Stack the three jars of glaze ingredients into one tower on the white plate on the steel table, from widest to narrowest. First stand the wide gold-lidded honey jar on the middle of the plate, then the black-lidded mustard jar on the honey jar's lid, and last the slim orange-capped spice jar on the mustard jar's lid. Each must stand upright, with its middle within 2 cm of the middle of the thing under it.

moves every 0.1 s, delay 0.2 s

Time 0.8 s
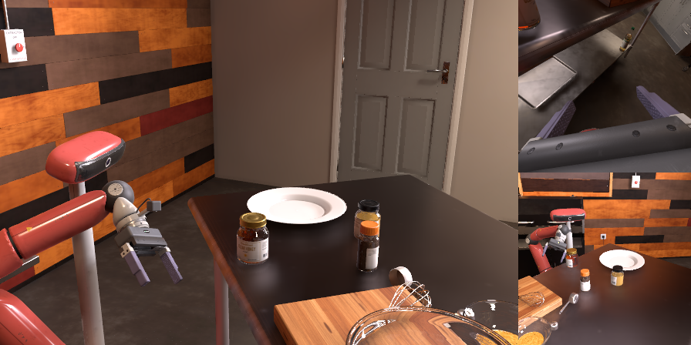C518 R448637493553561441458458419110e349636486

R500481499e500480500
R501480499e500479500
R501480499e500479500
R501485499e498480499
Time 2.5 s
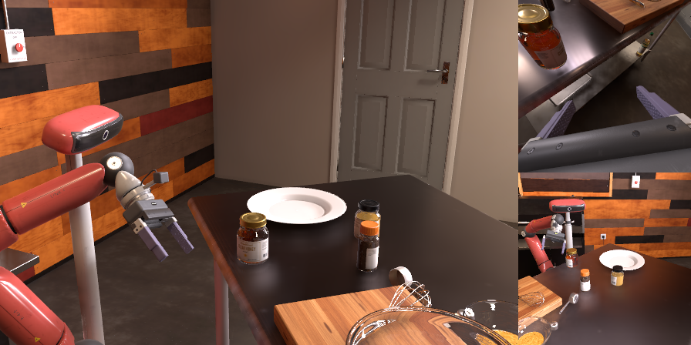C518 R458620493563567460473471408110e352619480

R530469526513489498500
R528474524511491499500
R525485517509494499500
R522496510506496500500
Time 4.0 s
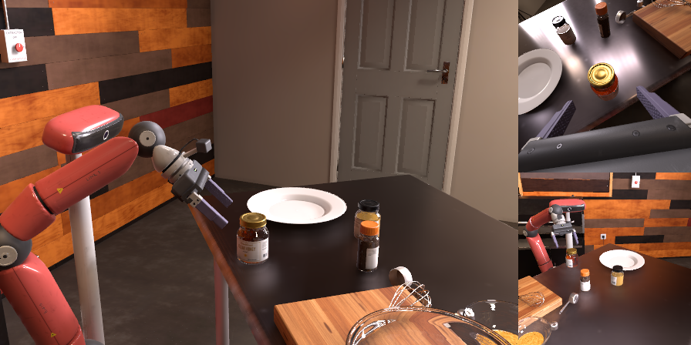C518 R482605509571571498497500400110e373610481

hold
hold
R505504500
R511510500500499500500
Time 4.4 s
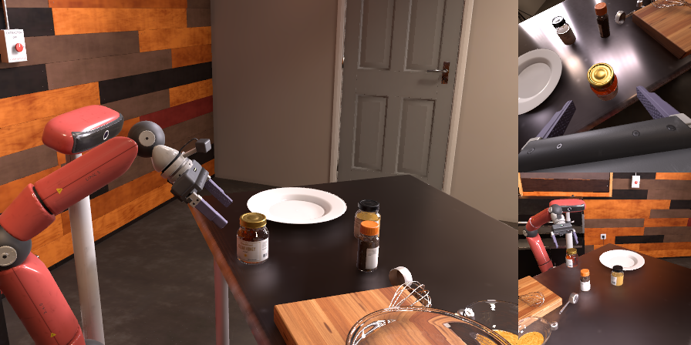C518 R482605508571571498497500400110e373610480

R519518499
R525524498
R526525499
R523523499
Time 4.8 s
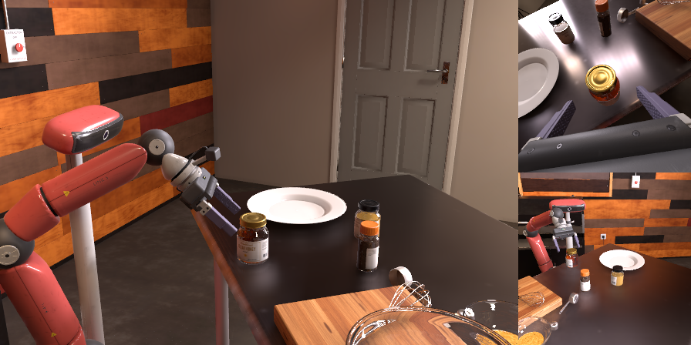C518 R488611508571571499498500400110e374610481

R518518499
R514514498
R509510499
R505506499
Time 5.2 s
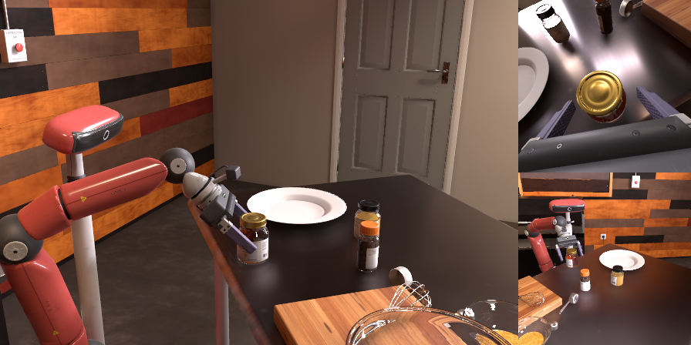C518 R498620508570571499498500400110e378608483

R502502499
hold
hold
R499499499500500500460
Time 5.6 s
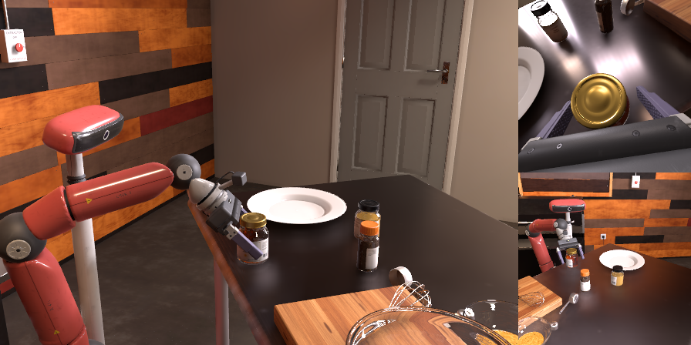C518 R500623508571571499498500400110e379608484

R499499499500500500460
R499499499500500500460
R499499499500500500464
hold
hold
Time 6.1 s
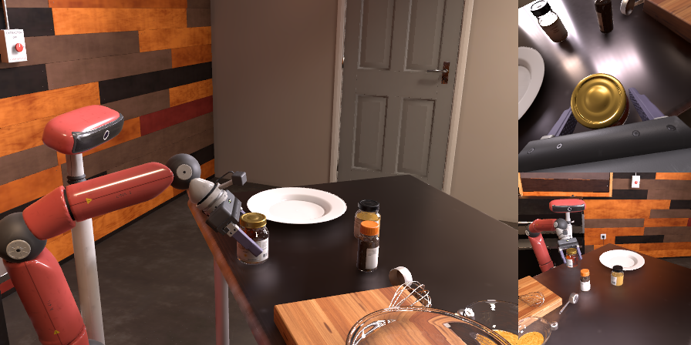C518 R500623508570571499498500400077e379608484

R500498500
R501493502
R502485507500499500500
R506479520500498500500
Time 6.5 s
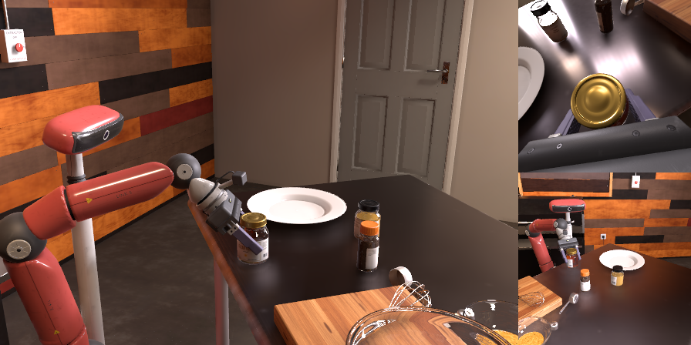C518 R500622508570571499498500400069e380608484

R510476534500496500500
R514480546500495500500
R516486550501495499500
R518490552501494499500
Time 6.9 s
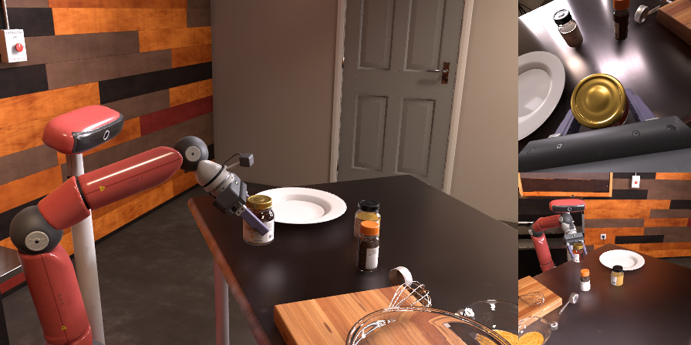C518 R504614519570572501503500400069e386606488

R518491551500494499500
R519493552500493499500
R520495552500492499500
R521496550500492500500
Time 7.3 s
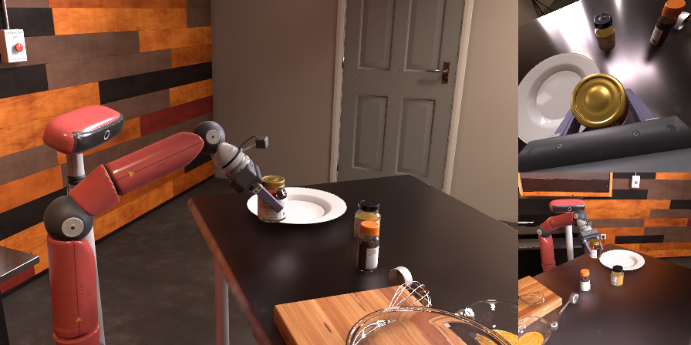C518 R512611543570571508511500401069e399604499

R522497549501491500500
R522501547501491499500
R519505542500492499500
R514511531500494499500
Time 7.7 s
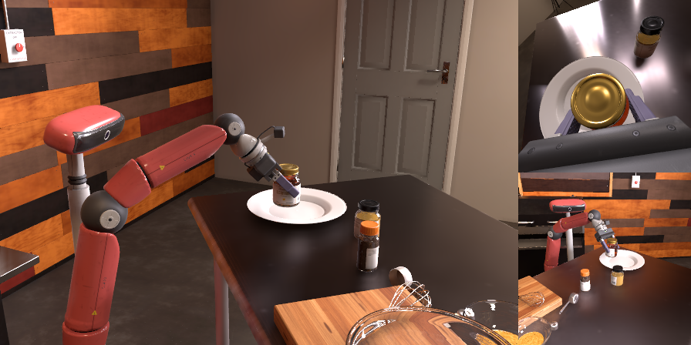C518 R522610565568572517524500403069e413606513

R509514520500496499500
R503512509
R499508503
R498504499501500500500
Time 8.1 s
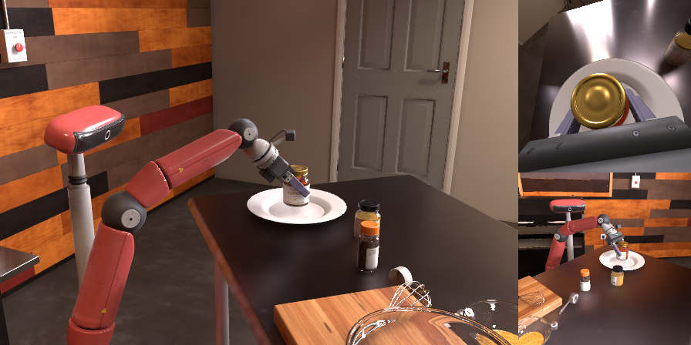C518 R528616578567571522531500405069e421609520

hold
hold
hold
hold
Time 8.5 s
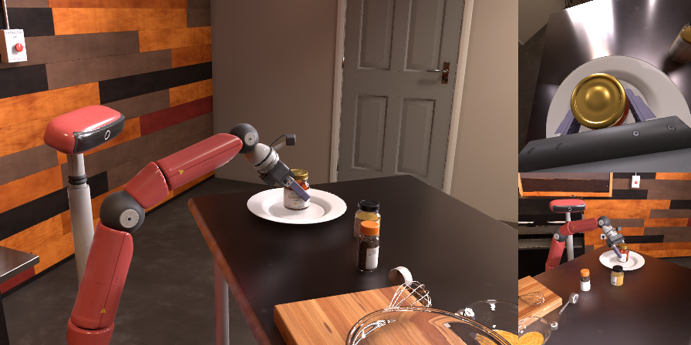C518 R528619578567571522531500405069e421609520

hold
R498497500
hold
hold
R498497499
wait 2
R498499499
R499501498
R500503497
R500503497
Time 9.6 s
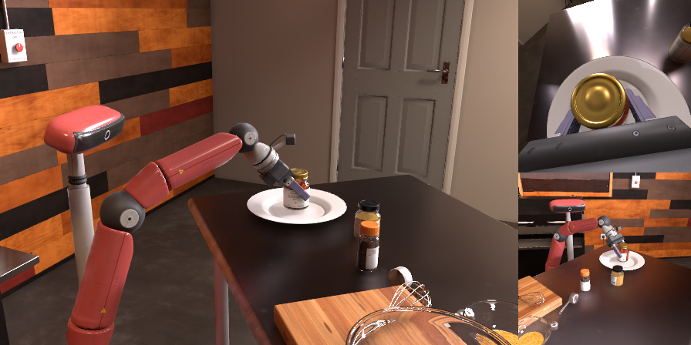C518 R528618578567571522531500405069e421609520

R500503498
R499503498
R499502499
R498501499
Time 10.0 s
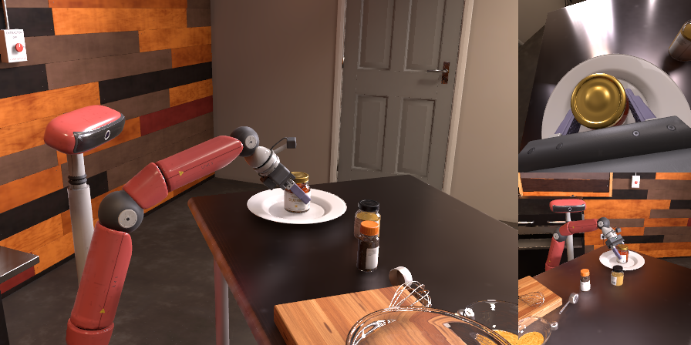C518 R528621577567571522531501405069e420609519

R499498499
hold
R499498500
hold
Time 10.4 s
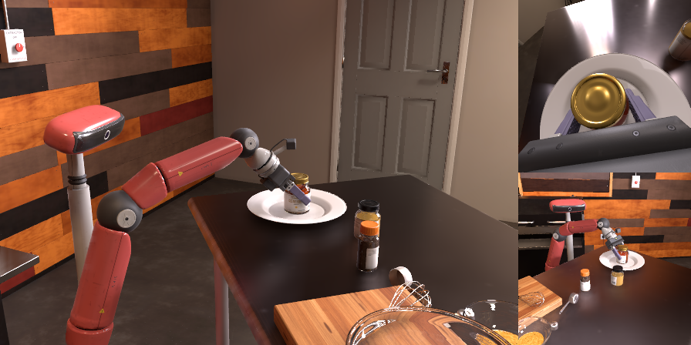C518 R528621577567571522532500405069e420609519

hold
hold
R499499500500500500540
hold
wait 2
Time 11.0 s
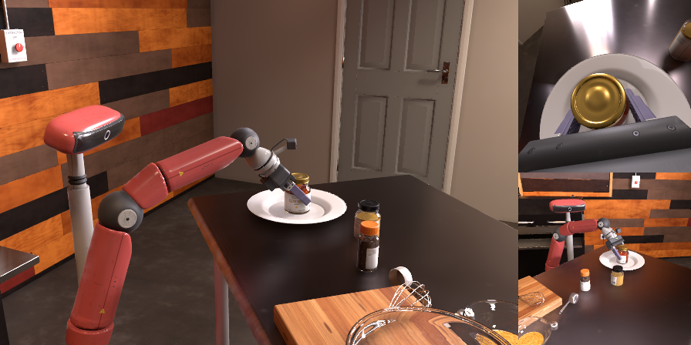C518 R529621577567571522531500405072e420609519

hold
hold
R497498499
R493494497
R487487496
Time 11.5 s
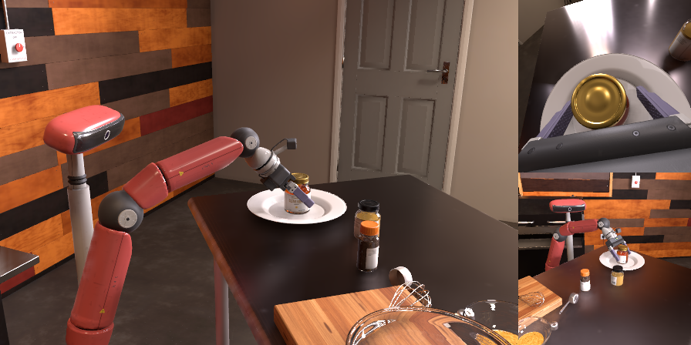C518 R529621577567571522531500405109e420609519

R478477493
R471468490
R471467487
R478469485500501499500
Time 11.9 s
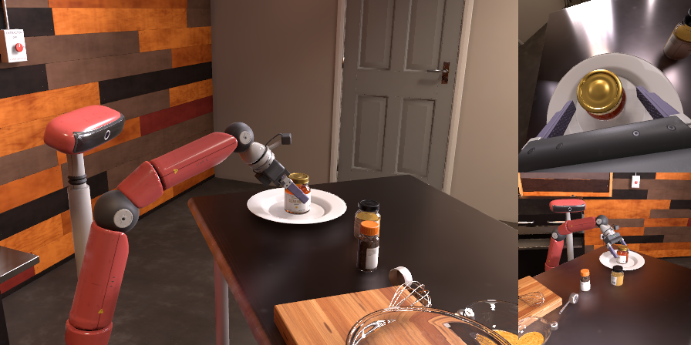C518 R523616575567571522531500405109e417608517

R493473478501504497500
R508477471502508496500
R523484463502510495500
R532490460501511494500
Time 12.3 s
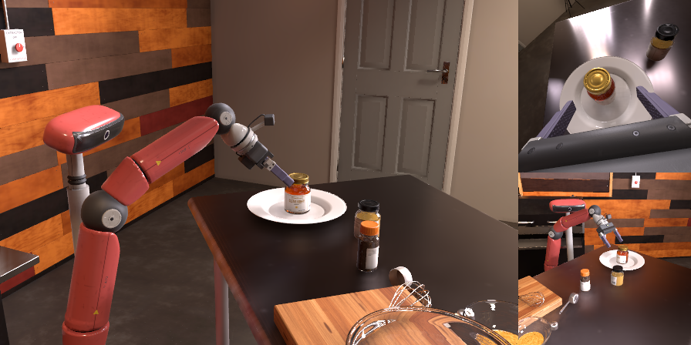C518 R515603568569569521529500404109e413606513

R536498458501511494500
R537506460501511494500
R537514463500510495500
R536519469499508496500
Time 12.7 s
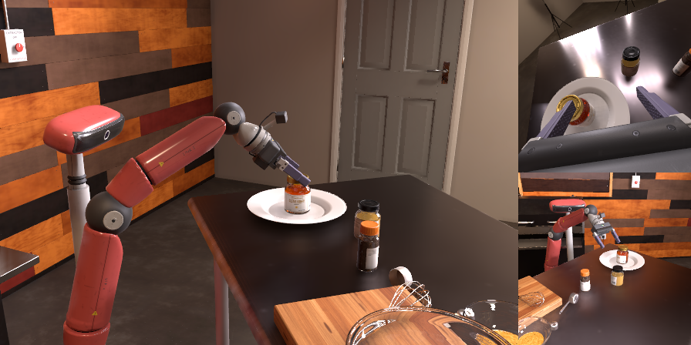C518 R528598552576563511514501401109e416607513

R531519476499506497500
R525516483500505498500
R517511491
R510506497
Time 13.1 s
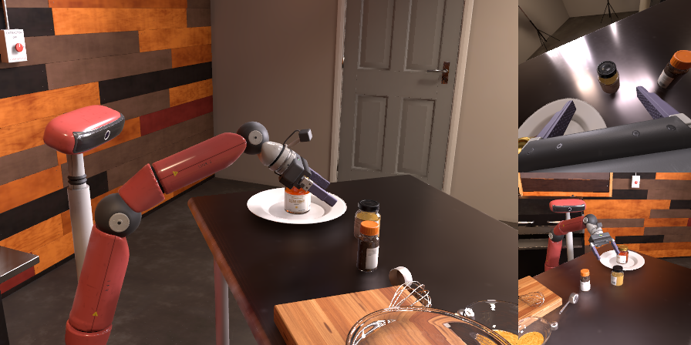C518 R544606539581559501501500400109e421608513

R503502499
hold
hold
hold
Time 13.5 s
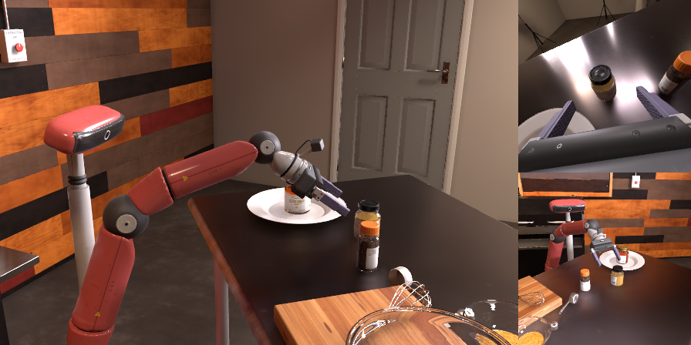C518 R549610537581559499499500400109e424609514

R504503500500500500491
R510507501
R520515501500499499500
R527520501
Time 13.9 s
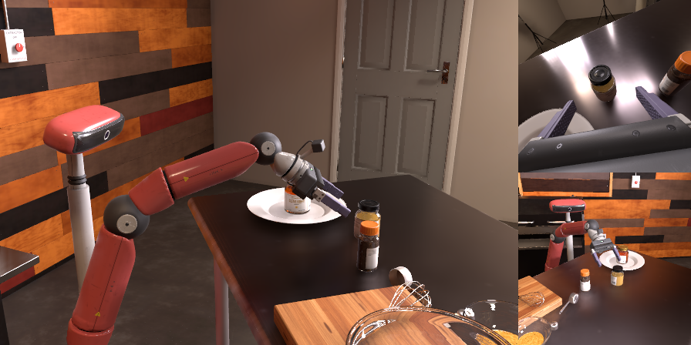C518 R551611537581559499499500400101e425609514

R528520500e523510511
R525517500
R519514500
R515511499
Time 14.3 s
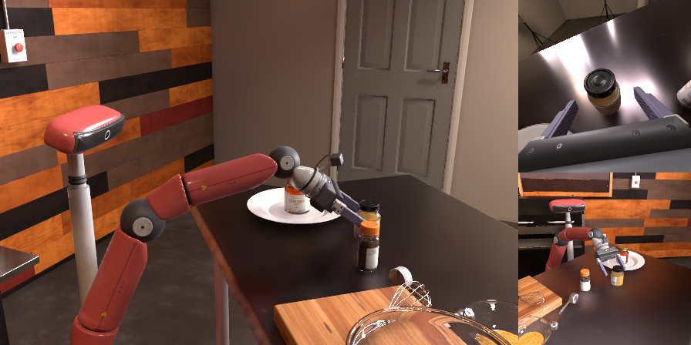C518 R562619537581558500500500400100e433612517

R510507499
R505503499
hold
R500499500
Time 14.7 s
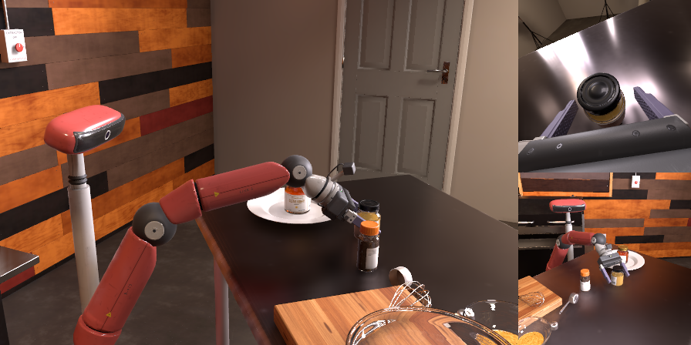C518 R568624537581558500500500400100e439616519

hold
hold
R498499499500500500460
R498499499500500500460
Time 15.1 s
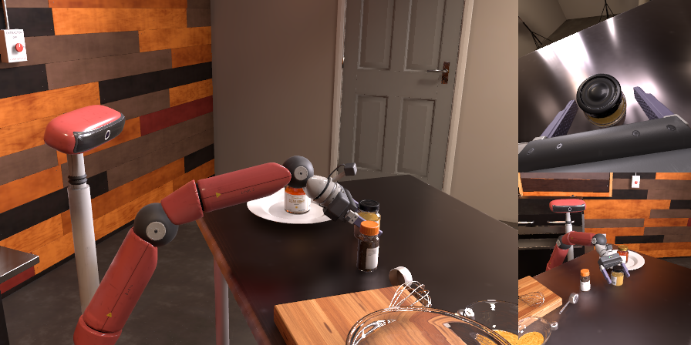C518 R569624537582558500500500400100e440616519

R498499499500500500460
R499499499500500500468
hold
R499498500
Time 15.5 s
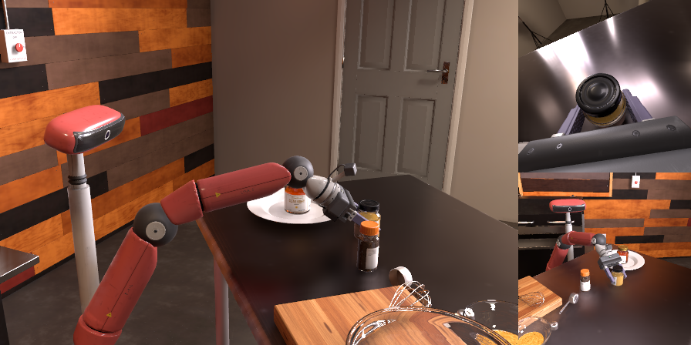C518 R569624537581558500500500400059e440616519

R498497500
R497492501
R494485502
R487475507500498499500
R478468512500497500500
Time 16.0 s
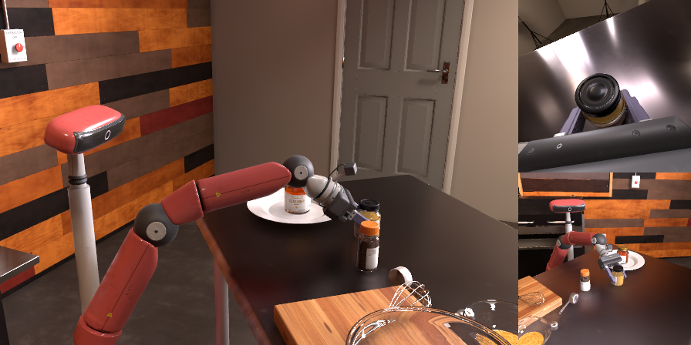C518 R569623537581558500500500400059e440616519

R469464517500496500500
R466467520500496500500
R464469521500496500500
R463472523500495500500
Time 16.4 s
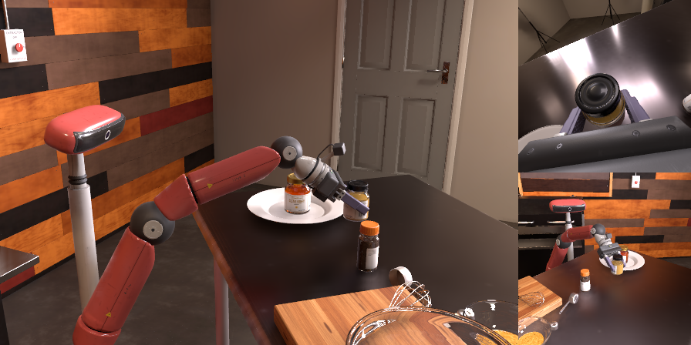C518 R561611542581558503504500400059e437614519

R462472524500495499500
R463474526500494500500
R466477531500493500500
R469481535500493500500
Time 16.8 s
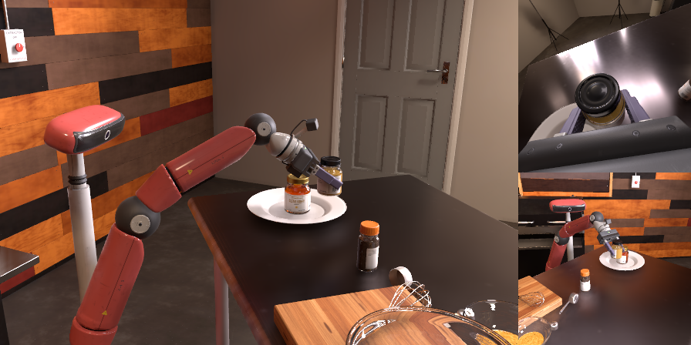C518 R545599552581558508511500401059e429611519

R476488536500493500500
R484496535501493500500
R491503529501494500500
R492506522500495500500
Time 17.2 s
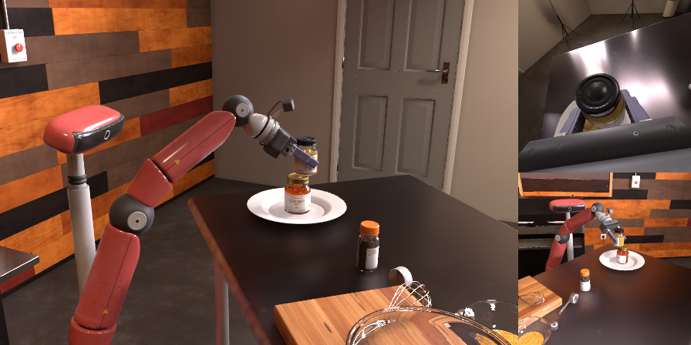C518 R532591567580558517521499402059e426611521

R495507512500497500500
R497505504
R498502500
hold
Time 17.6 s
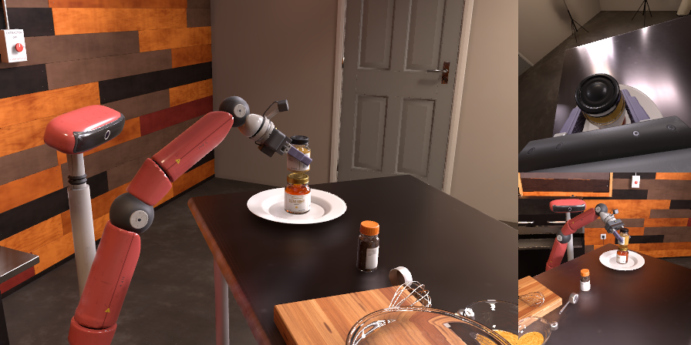C518 R529594577578558522528500404059e425611523

hold
R499500499
R499502499
R499504499
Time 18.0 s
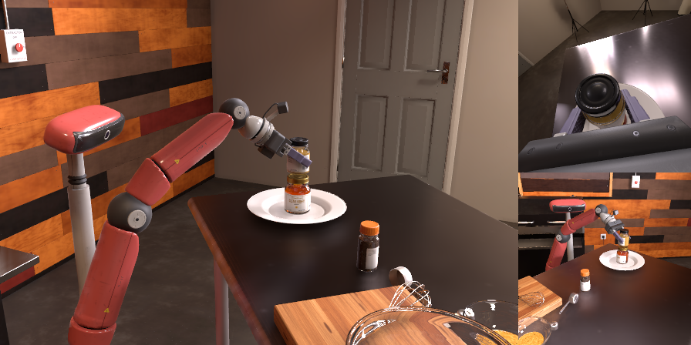C518 R529595577578558523528500404059e424611523

R498504500
R498504500
R498504499
R499502499
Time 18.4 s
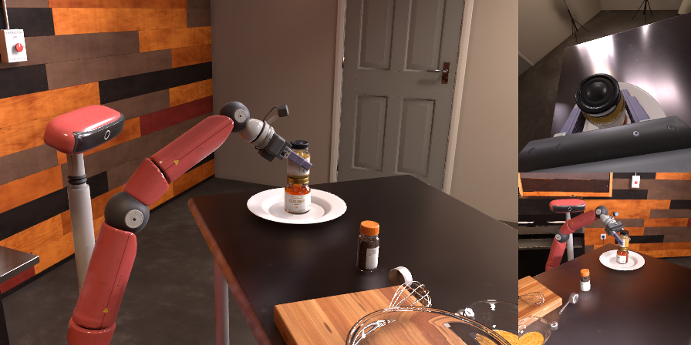C518 R529597577578558523528500404059e423610522

hold
hold
R499499499
hold
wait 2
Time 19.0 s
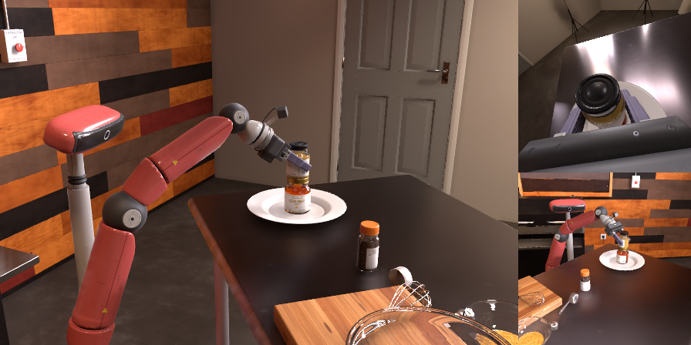C518 R529598577578558523528500404059e422610521

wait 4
R499499499500500500540
R499499499500500500540
R499499500500500500533
hold
hold
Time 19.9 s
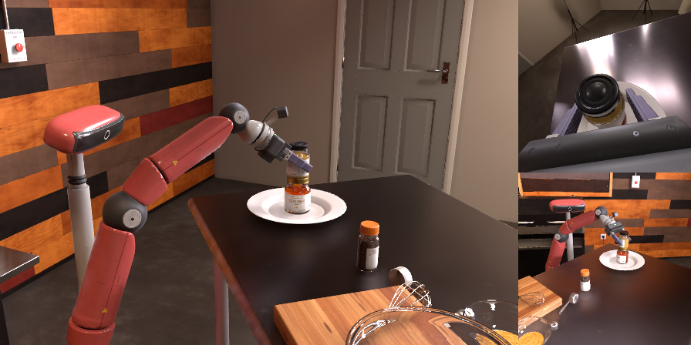C518 R529598577578558523528500404081e422610521

hold
R498499499
R494497498
R488493496
R476484493
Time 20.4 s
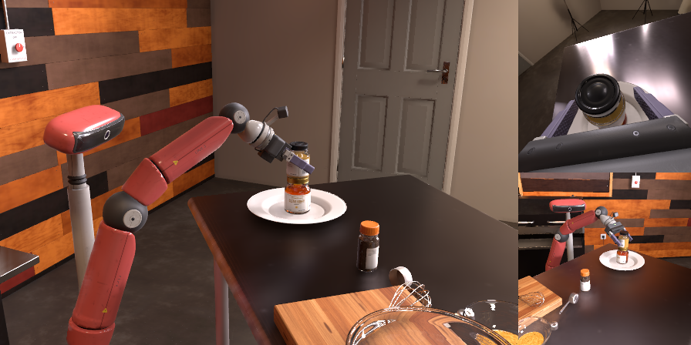C518 R529598577578558523528500404100e422610521

R466475490
R466471488500501499500
R474474487501502497500
R488477484502505494500
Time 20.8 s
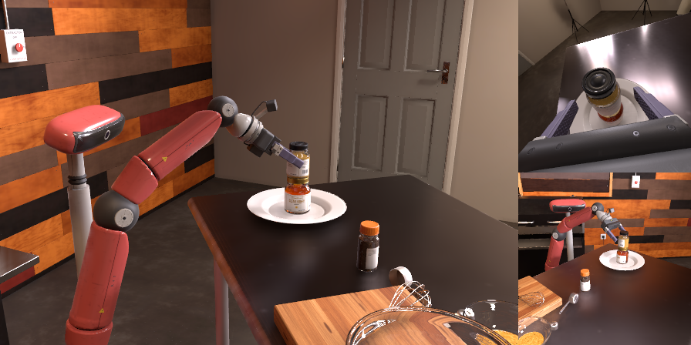C518 R522593575578558523528500404100e417608518

R501478480503508492500
R513480478503511489500
R520482476503513487500
R521487472503512487500
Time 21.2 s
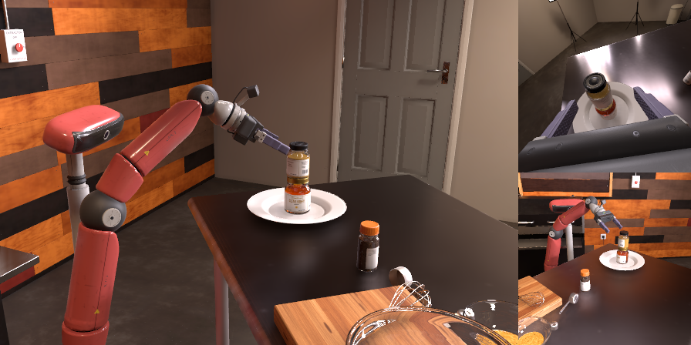C518 R514582568583553520523500403100e412606514

R522492465502511487500
R520501458501510488500
R517511453500508489500
R512518451499506491500
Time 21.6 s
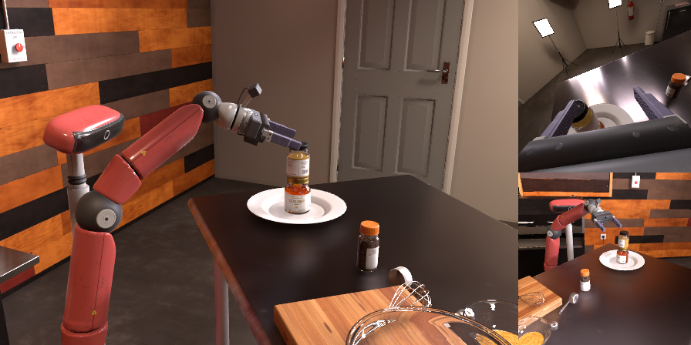C518 R522576558593536506505503400100e410606511

R508522450499504493500
R506526452499502495500
R504528453499501496500
R504528455499501497500
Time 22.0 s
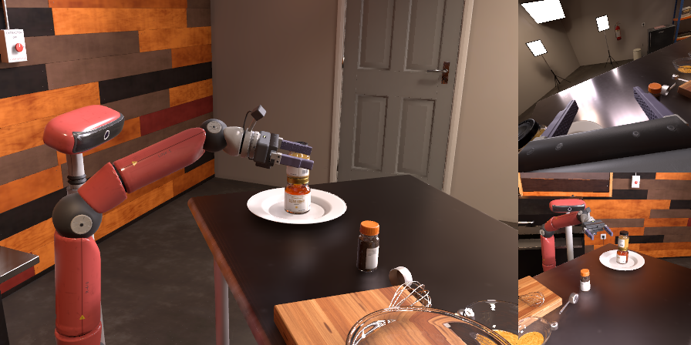C518 R530583535598520495494502400100e401604501

R505528455499500497500
R507529456499500497500
R508529457499501497500
R510525465499501498500
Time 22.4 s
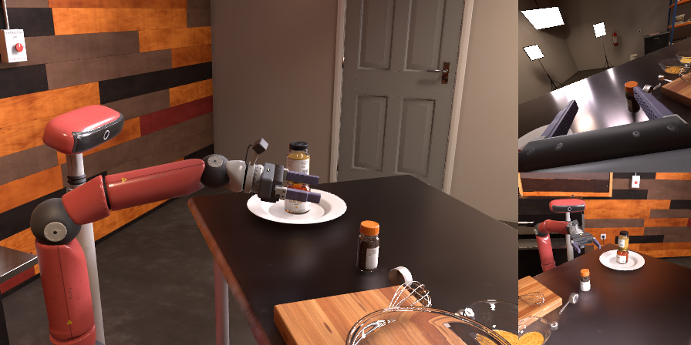C518 R533595515599515494494501400100e393605495

R511520474499500499500
R510513484
R507506492
R503501497
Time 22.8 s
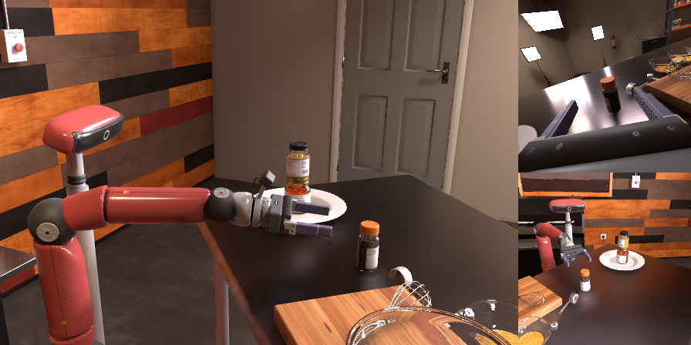C518 R537606501599512493493500400100e393605496

hold
R499499500
hold
hold
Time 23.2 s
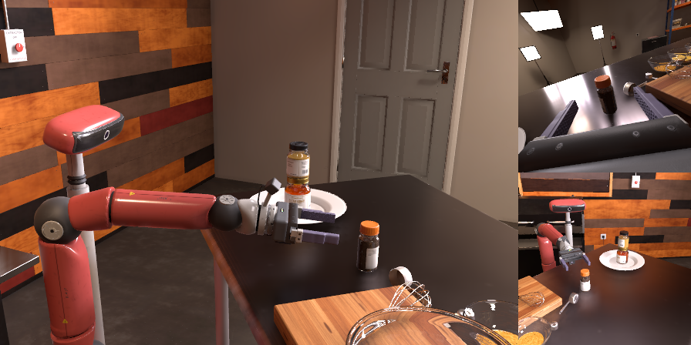C518 R540609498599512493493500400100e394604497

R503500500500500499471
R509502500
R516505500
R520506500
